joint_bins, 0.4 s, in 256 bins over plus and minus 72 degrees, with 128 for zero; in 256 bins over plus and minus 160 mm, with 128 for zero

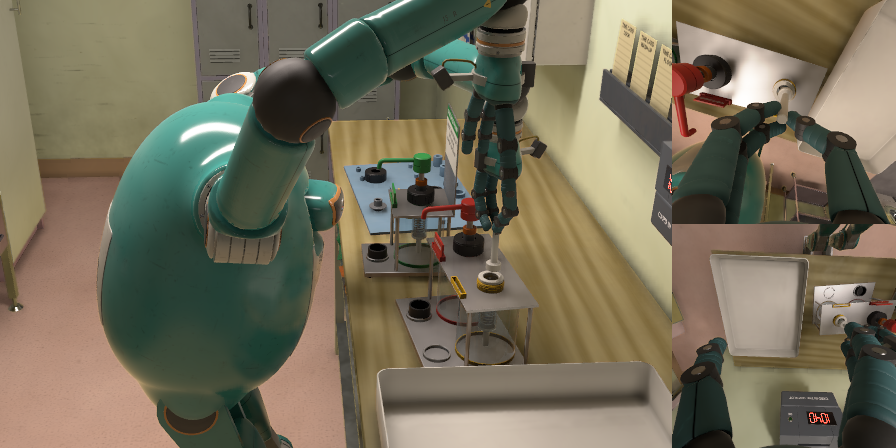R joints 4 139 33 86 139 -107 -67, 342 -351 450, 0 0 -100, 0 100 0, 126, tips 0 -75 146, 12 74 147, -12 74 147. L joints 126 14 -79 62 -67 93 -1, 424 -147 261, 0 1 -100, 23 -97 -1, 0, tips 0 9 145, 12 -11 147, -12 -4 145. Torso joints 471. Base. Camera 1 -1374 868, 12 89 -43, 99 -13 0

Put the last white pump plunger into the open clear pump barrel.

128 128 128 128 128 128 128 255 128 128 128 128 128 128 128 128 128 129 126 126 128 127 129 129 0 128 128 128 128 128 128 128 128 128 128 128 128 128
